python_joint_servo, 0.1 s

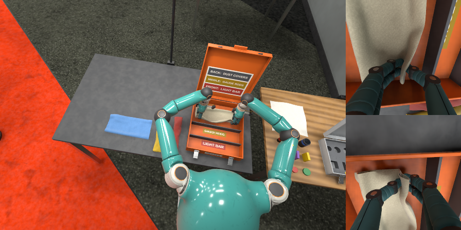R joints 116 51 -69 84 100 -100 -119, 547 -108 32, -16 0 -99, -99 2 16, 0, tips 0 -10 147, 12 6 148, -12 7 147. L joints 114 54 -68 85 -81 100 -123, 550 130 30, -15 0 -99, -99 2 15, 0, tips 0 9 146, 12 -7 148, -12 -8 147. Torso joints 318. Base. Camera -45 277 1124, 46 3 -89, 15 -99 5
right.servo_j([2.029, 0.897, -1.212, 1.461, 1.745, -1.739, -2.080])
right.gripper.move(0.000)
right.move_thumb(0.000, -0.010, 0.147)
right.move_index(0.012, 0.006, 0.148)
right.move_middle(-0.012, 0.007, 0.147)
left.servo_j([1.994, 0.946, -1.184, 1.488, -1.417, 1.744, -2.148])
left.gripper.move(0.000)
left.move_thumb(0.000, 0.009, 0.146)
left.move_index(0.012, -0.007, 0.148)
left.move_middle(-0.012, -0.008, 0.147)
torso.move(0.318)
base.move(0.000, 0.000, 0.000)

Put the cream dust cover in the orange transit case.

right.servo_j([2.027, 0.892, -1.210, 1.446, 1.763, -1.754, -2.087])
right.gripper.move(0.007)
right.move_thumb(0.000, -0.016, 0.145)
right.move_index(0.012, 0.015, 0.146)
right.move_middle(-0.012, 0.016, 0.146)
left.servo_j([1.995, 0.940, -1.183, 1.473, -1.399, 1.759, -2.153])
left.gripper.move(0.007)
left.move_thumb(0.000, 0.016, 0.145)
left.move_index(0.012, -0.015, 0.146)
left.move_middle(-0.012, -0.015, 0.146)
